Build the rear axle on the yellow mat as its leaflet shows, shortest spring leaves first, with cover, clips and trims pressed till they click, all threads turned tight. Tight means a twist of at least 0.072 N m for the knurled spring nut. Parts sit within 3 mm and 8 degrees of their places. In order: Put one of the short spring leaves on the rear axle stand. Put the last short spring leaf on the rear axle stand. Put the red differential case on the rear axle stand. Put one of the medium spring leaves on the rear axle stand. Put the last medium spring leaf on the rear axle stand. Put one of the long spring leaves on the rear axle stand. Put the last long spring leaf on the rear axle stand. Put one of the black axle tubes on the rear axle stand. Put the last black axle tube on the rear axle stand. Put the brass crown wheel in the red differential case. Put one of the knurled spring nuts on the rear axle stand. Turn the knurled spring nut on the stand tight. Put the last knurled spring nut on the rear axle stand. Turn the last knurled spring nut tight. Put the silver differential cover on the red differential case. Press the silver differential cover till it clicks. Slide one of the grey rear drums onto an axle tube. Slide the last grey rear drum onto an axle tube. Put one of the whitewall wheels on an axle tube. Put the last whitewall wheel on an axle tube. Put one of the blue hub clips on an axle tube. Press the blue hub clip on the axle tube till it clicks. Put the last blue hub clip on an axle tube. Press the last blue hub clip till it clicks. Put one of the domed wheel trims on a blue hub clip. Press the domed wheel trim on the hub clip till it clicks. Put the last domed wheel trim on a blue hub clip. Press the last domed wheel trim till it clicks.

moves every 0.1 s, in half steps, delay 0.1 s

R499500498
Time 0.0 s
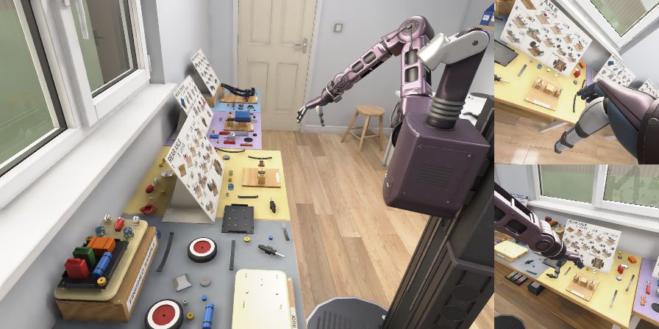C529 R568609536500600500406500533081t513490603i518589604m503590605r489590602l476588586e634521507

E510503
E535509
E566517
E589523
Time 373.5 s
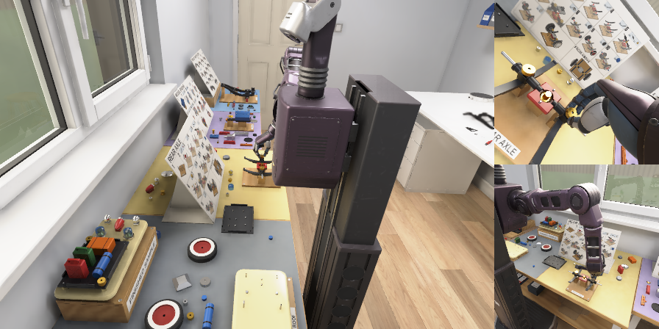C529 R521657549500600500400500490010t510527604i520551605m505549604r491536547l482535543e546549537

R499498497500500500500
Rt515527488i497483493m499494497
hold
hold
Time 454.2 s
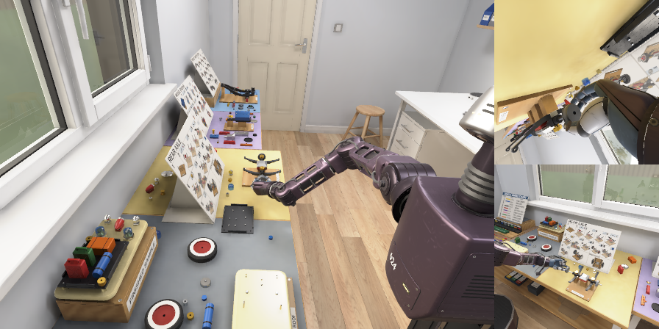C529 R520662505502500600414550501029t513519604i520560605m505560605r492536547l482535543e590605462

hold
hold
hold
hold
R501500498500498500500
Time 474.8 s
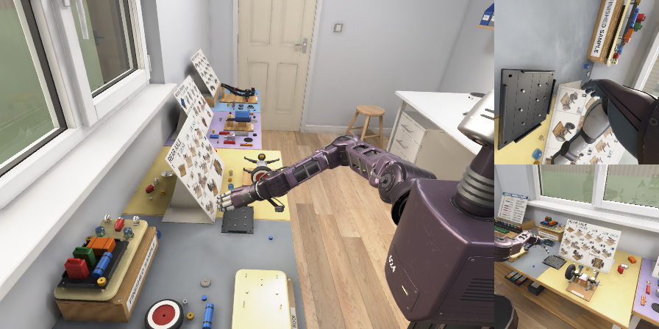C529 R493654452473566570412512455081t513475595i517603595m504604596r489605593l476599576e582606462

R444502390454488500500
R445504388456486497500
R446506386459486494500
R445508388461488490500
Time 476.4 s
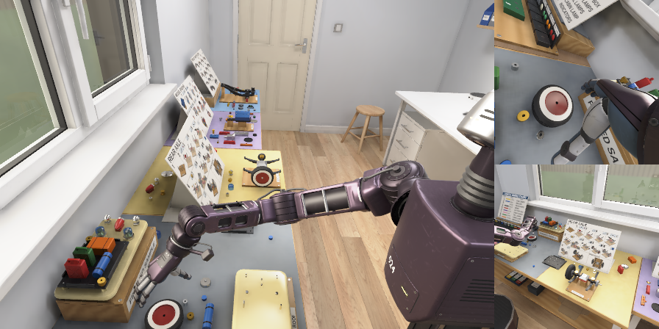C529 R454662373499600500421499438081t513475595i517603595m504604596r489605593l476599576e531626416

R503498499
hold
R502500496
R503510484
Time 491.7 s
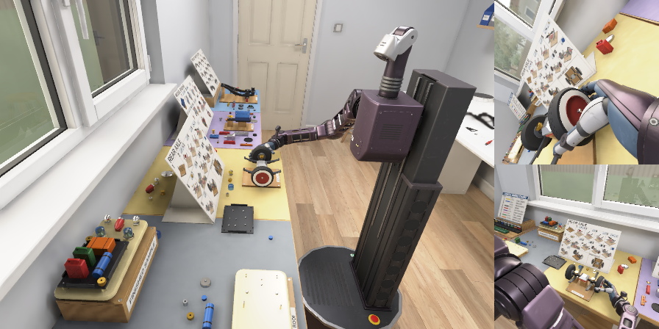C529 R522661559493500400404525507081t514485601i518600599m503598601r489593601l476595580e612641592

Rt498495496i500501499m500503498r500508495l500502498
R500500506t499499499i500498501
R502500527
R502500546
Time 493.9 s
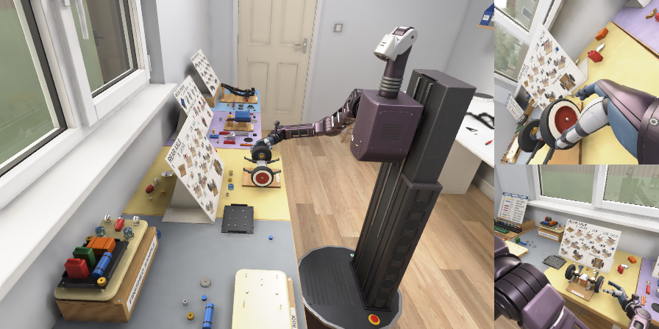C529 R520658571494504400405530507066t513500605i519577606m506580605r491534556l482533550e608635596

R455420488526494478500t500508499i500491499m500488499e462422549
R457418467531494483500t500512500i500489500m500488500
R464424446535494489500t500514500i500489500m500488500
R473436419538492498500t500509500m500491500
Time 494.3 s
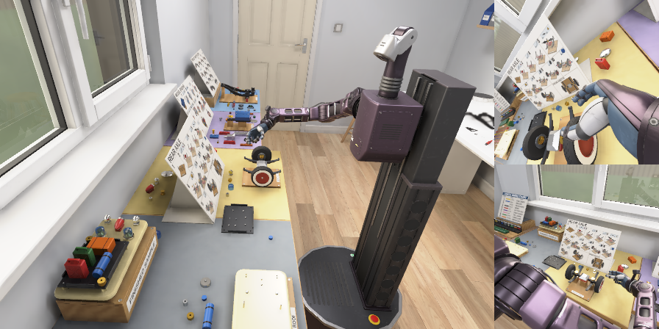C529 R512642565501525403409540509040t513513605i519565606m505566605r491534556l482533550e600620605

R480448396539488505500t500506499i500497499m500497499r500500499l501500499
R491462377540486512500t500503500i500496500m500495500r500500499l501500500
R498476369540484519500t499500500i500499500m500499500r501500500
R505488368538480522500t500506499i500496500m500496500r500500499l500500499
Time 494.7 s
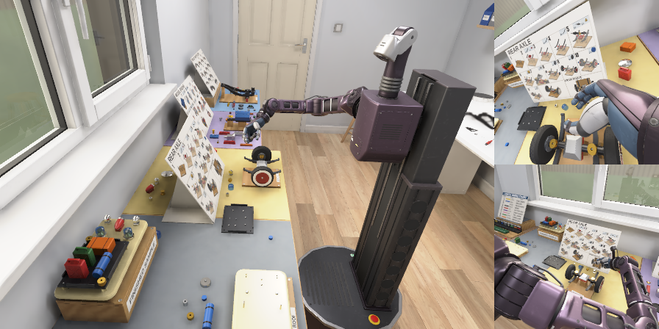C529 R509635541507553415405529510029t513519604i519560605m505560605r492534555l482533550e590616603

R508498367537478526500t500501500i500499500m500499500r500500501l500501500
R510508368536474528500t501508498i500495499m500496499r500500499l500500499
R514516367535470530500t500500501i500499500m500499500r500500501l500500501
R517522366535464530500t500498500i501500500
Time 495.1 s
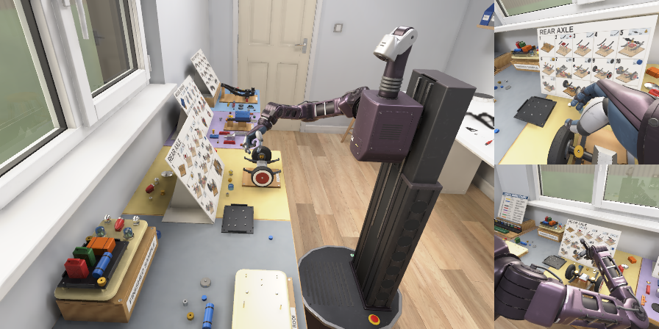C529 R511637513509575434400509496021t513524603i519557605m505557604r492534555l482533549e575622591

R518526369535462530500t499496501m500501501
R517530371533458529500i500501500
R517536371532452528500
R518540373532448528500e443500407
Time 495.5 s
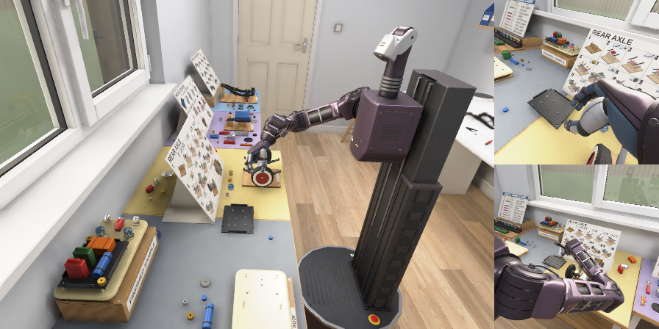C529 R515644486508590458406492465026t512520604i520558605m505559605r492534556l482533550e561627572

R517542375530446526500
R516546374529442523500
R515548376531440519500
R513548386528442516500
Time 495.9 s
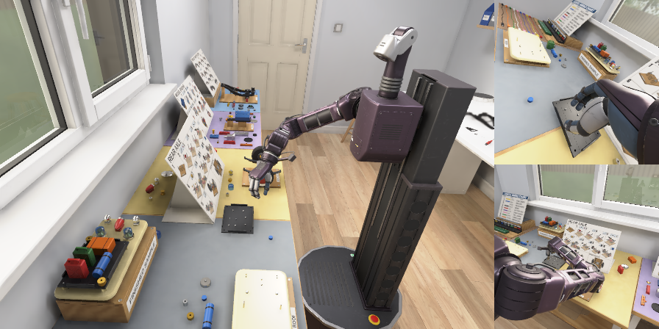C529 R518654461505598482431490428026t512520604i520558605m505559605r492534556l482533550e551624550

R510544394525444513500
R508536414520452508500
R507526438515466506500e491472427
R503514467507482503500e494478458
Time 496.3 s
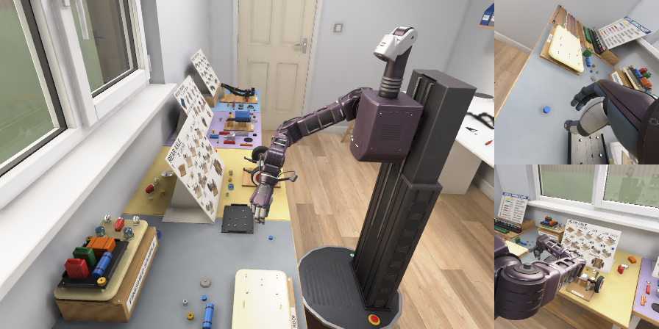C529 R519662443501600499460500408026t512520604i520558605m505559605r492534556l482533550e547619529

R501504487e497490486
hold
hold
R502500501
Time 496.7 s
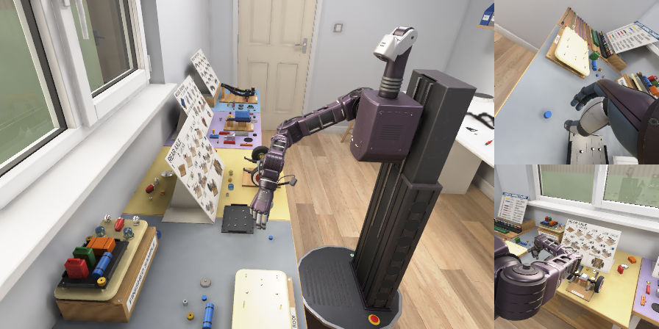C529 R519663442501600500462500407026t512520604i520558605m505559605r492534556l482533550e547617527

hold
R507506499500498500500
R521522496
R534538492
R532544492
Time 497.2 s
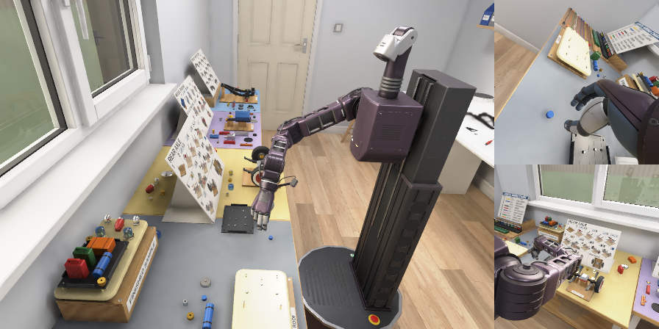C529 R522666441501600500463501407026t512520604i520558605m505559605r492534556l482533550e548620527

R523542492499500502500
R512540496
R506534500
R502520501
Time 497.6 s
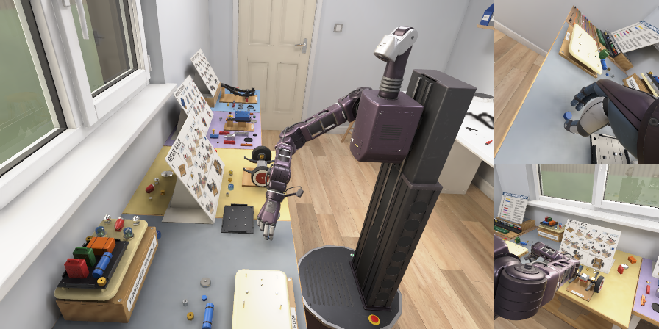C529 R526675440500600500463500407026t512520604i520558605m505559605r492534556l482533550e551625526

hold
R500502500
Rt500505500i500496500m500495500
hold
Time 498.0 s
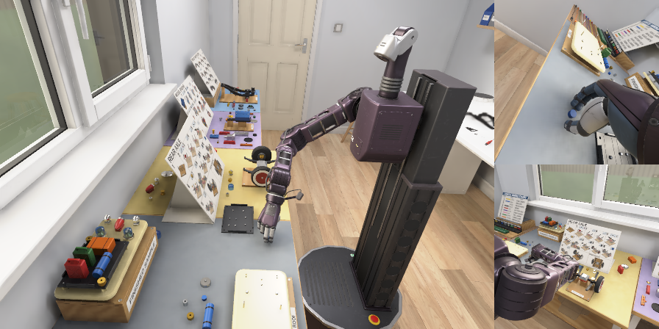C529 R526676440500600500463500407025t512520605i520558605m505558605r492534556l482533550e551626526

Rt500506500i500496500m500495500
Rt500506500i500496500m500495500
Rt500506500i500496501m500495500
Rt500507499i500496500m500495500
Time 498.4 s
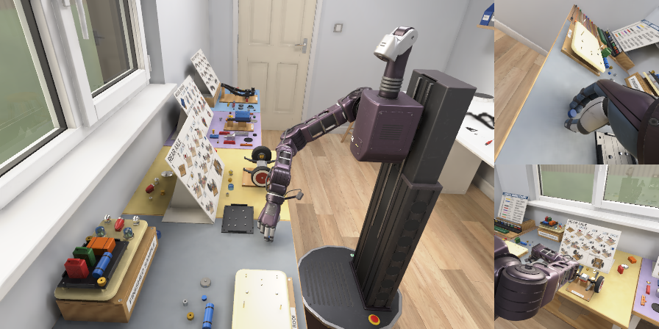C529 R526676440500600500463500407017t512522605i520552605m505551605r492534556l482533550e551625526

Rt500509499i500495500m500494500
Ri500494500m500494500
Rt500507500i500495500m500494500
Rt501504499i500498499m500498499
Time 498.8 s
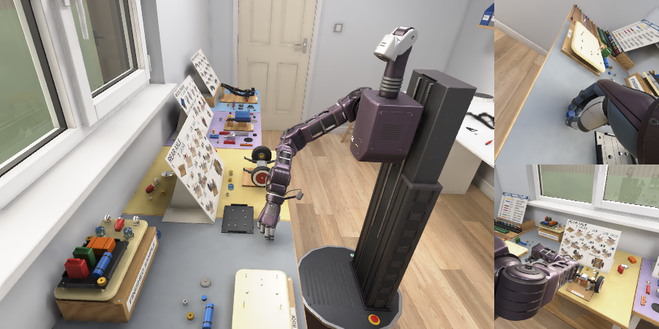C529 R526676440500600500463500407008t512525606i520547606m506545606r492534556l482533550e551625526

Rt501509497i499497498m499498498r500500499l500500499
Rt501511496i499497498m499497497r500500497l501500498
hold
Rt501511497i499495499m500496499l501500498
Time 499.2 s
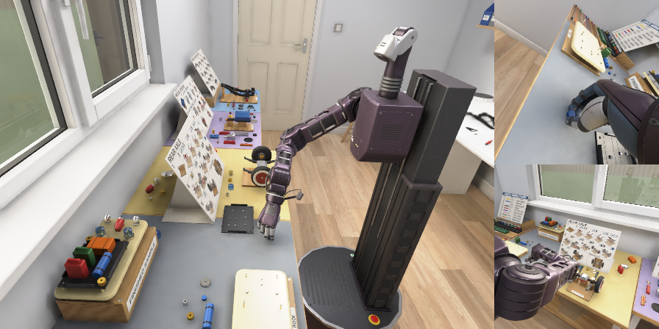C529 R526676440500600500463500407006t512527605i520548605m505544605r492534554l483533549e551626526

Rr500500498l500500498
Rm500497499r500500498l500500498
hold
R500502500r500500498l500500498
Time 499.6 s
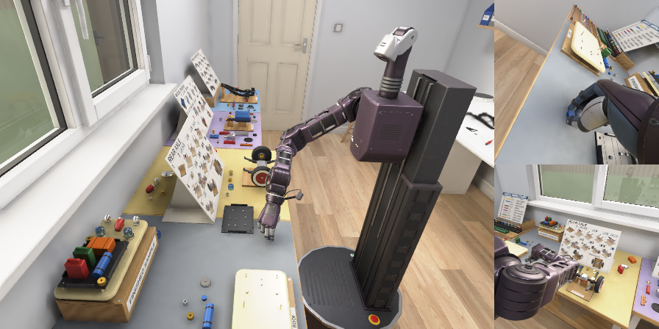C529 R526676440500600500463500407006t512527605i520547606m505544605r492533552l482533547e551626526

R500496500
R500490500
R501482498i499494498r500501499l500501499
R500476500
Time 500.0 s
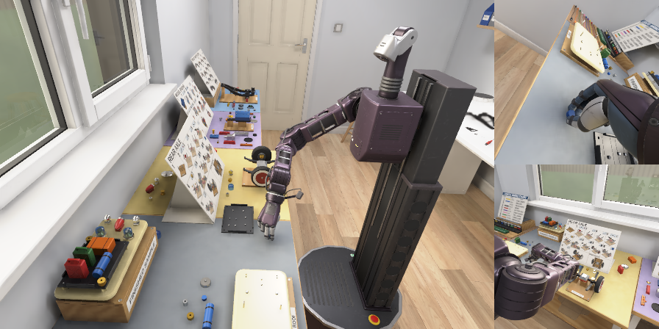C529 R526674440500600500463500407006t512528605i520548606m505544605r492534550l482533545e550625527

R500472500
R501468498t501509498r500501499l500501499
R503464499
R503468499
